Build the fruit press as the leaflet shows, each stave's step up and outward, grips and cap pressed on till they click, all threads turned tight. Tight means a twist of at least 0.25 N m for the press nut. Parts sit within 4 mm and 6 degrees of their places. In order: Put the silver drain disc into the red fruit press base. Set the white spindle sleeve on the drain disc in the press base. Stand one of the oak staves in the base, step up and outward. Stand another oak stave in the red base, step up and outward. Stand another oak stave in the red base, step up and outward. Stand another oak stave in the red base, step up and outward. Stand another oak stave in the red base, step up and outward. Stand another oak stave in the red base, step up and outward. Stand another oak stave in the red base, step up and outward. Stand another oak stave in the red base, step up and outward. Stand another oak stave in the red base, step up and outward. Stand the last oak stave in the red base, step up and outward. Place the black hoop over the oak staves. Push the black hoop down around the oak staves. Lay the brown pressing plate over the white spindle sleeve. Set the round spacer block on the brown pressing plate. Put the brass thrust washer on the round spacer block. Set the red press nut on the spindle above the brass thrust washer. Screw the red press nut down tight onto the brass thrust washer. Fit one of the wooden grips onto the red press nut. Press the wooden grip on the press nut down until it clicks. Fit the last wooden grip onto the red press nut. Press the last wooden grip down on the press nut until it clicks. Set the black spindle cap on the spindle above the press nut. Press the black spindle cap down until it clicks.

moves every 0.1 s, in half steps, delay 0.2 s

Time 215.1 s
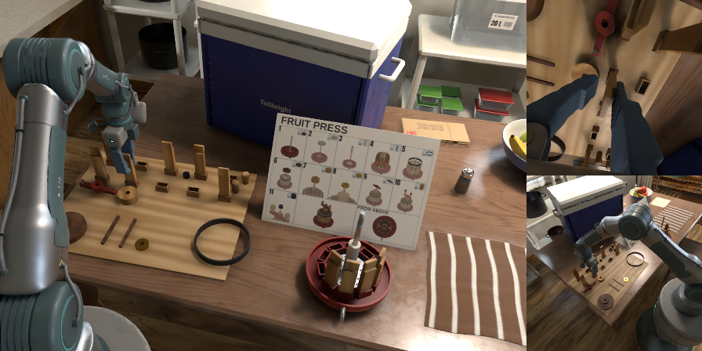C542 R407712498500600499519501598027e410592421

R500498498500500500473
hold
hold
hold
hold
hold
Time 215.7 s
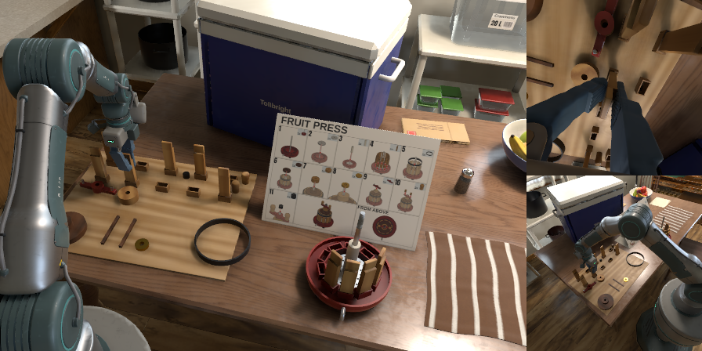C542 R407713499500600499519501598013e410592422

hold
hold
R502472498
R502446498
R502420498
R507414495500502500500
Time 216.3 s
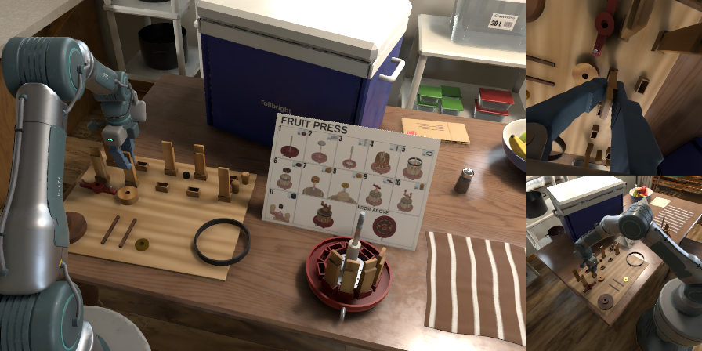C542 R407709499500600499519501598013e410591421

R532422485500504500500
R560436473500508500500
R588448461500510500500
R606454451500512500500
R616462446500514500500
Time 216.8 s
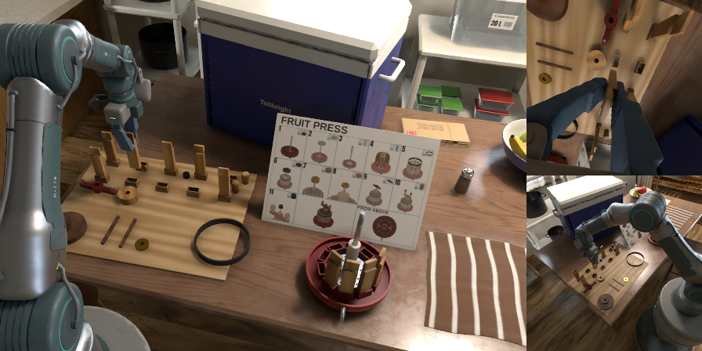C542 R416691495500600500523500597013e414582412

R618464447498514499500
R620468446498514499500
R619472447499514498500
R621476445499514498500
R621476446499514498500
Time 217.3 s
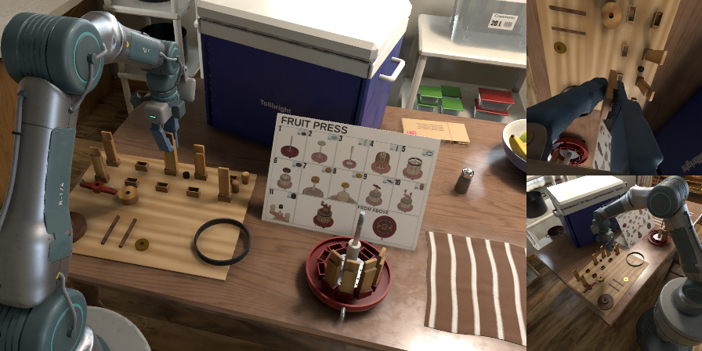C542 R446682482499600500535501594013e426573401

R620478445499516498500
R619478444499516498500
R618480446499514498500
R619482446499514498500
R618484445499514498500
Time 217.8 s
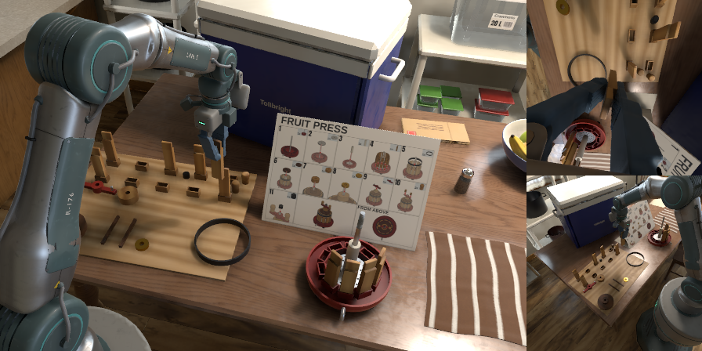C542 R478676468499600500547501588013e438570392

R621486444499514498500
R620488446499514498500
R620490446501514497500
R618492446500514497500
R618492444499516498500
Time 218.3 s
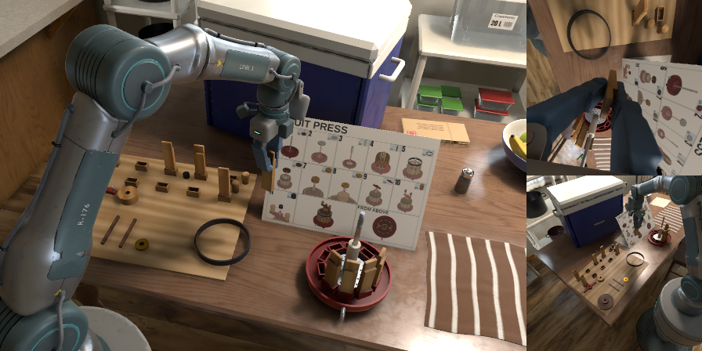C542 R510673454498600500558501581013e451573388

R619496444499516498500
R618500445499514498500
R619504445500514497500
R616508446500514497500
R611516447501514499500
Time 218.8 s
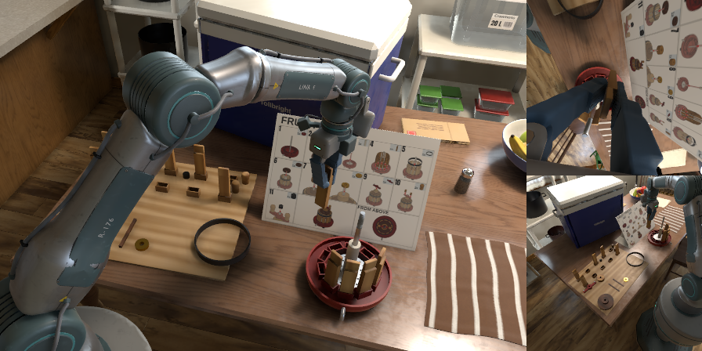C542 R542673440498600500569502573013e468581385

R602526451500512500500
R578542463499510499500
R550558477500506497500
R520574488
R504584495
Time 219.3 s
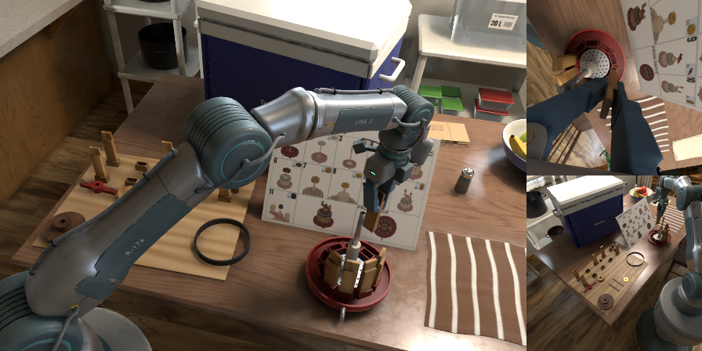C542 R568681429498600500576502565013e486598383

R497572497
R496550499
R497520497
R497504497
R498496499
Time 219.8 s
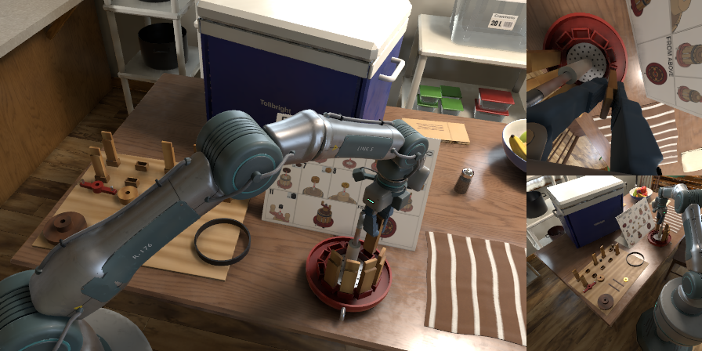C542 R570699428499600500577501564013e491605384

hold
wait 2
R496496499
R494496498
hold
hold
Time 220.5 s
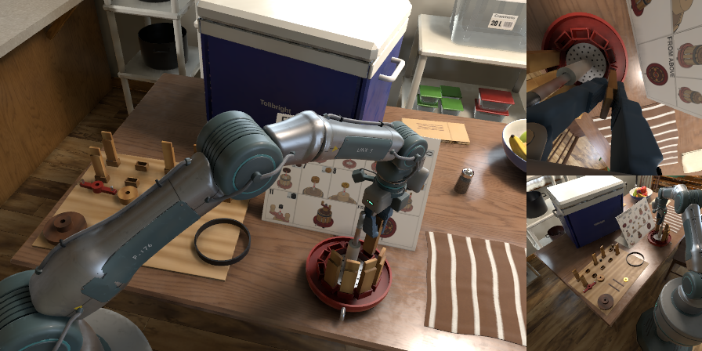C542 R570699428499600500576501564013e491605384

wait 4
R497506500
R497516500
R496524499
R497522497
R497522497
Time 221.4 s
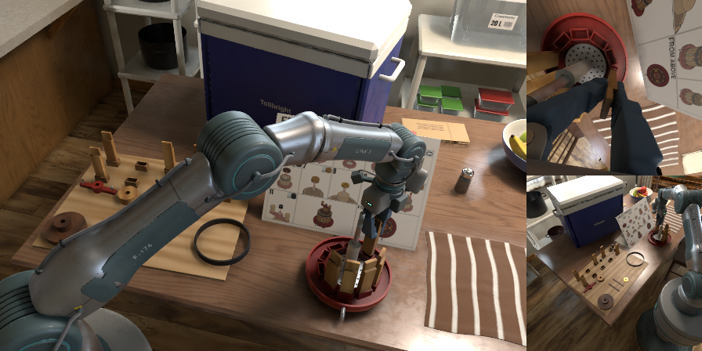C542 R569701428499600500576501564013e491605384

R497522497501500498500
R498514499
R498502499
hold
hold
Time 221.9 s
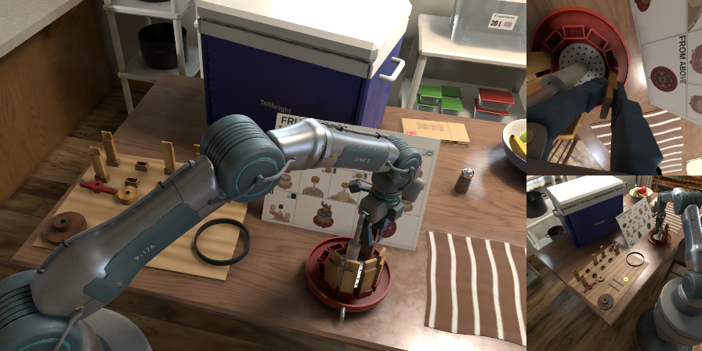C542 R569707428499600500576500564013e492607385

R497496497500500500514
hold
hold
R498496499
hold
hold
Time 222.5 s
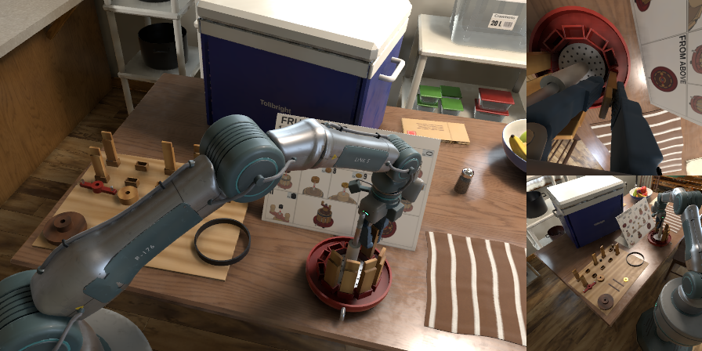C542 R569707428499600500576500564027e492607385

R498486499
R500466500
R500438500
R498414499
R496400499
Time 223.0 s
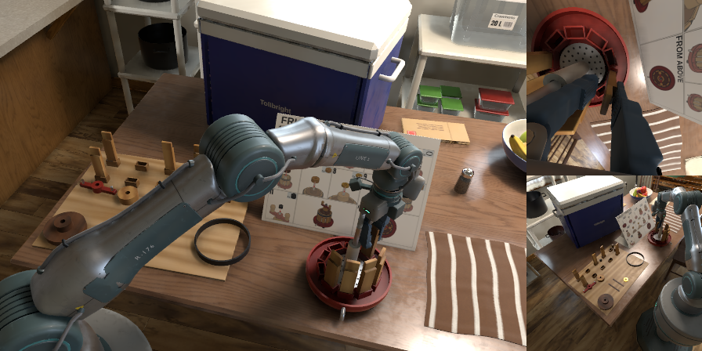C542 R569704428499600500576500564027e491607385

R492400504
R473414514500496500500
R449428530500490500500
R423446545500484500500
R404460557499480501500
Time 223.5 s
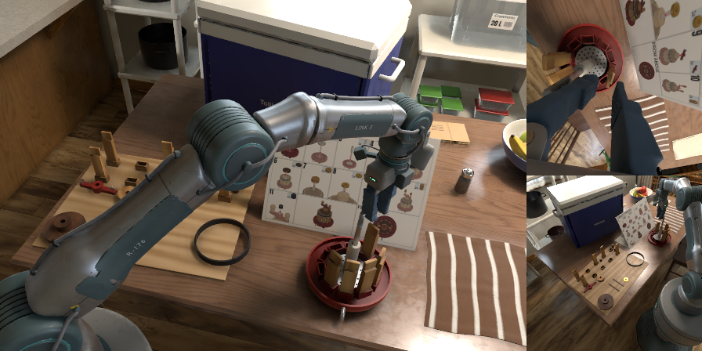C542 R568681430500600501576500565027e486598383

R394474562499478501500
R393484565500478500500
R393492564500478500500
R392496564501478502500
R390502564501478502500
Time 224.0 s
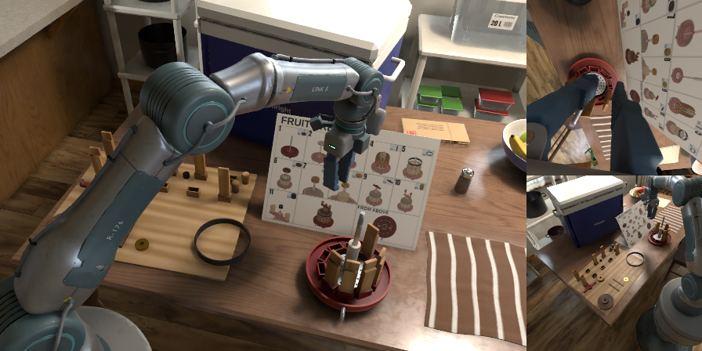C542 R544672445500600500563500577027e471585387

R391508564501478502500
R392512565500478500500
R394516564500478500500
R393522563501478502500
R394526562501480502500
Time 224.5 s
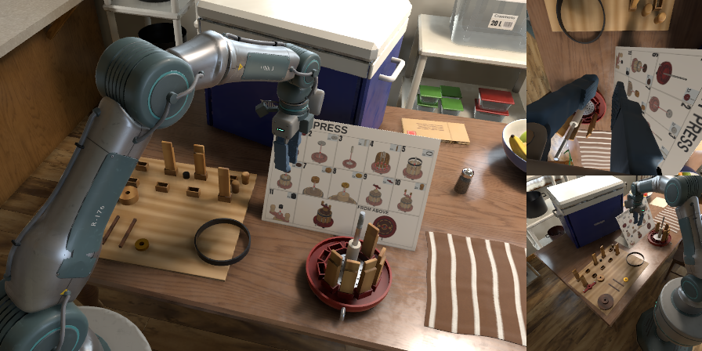C542 R516674462500600499546500589027e457579393

R397534559501480502500
R401542560501480502500
R410552552501482502500
R425558542500484500500
R449554526500490500500
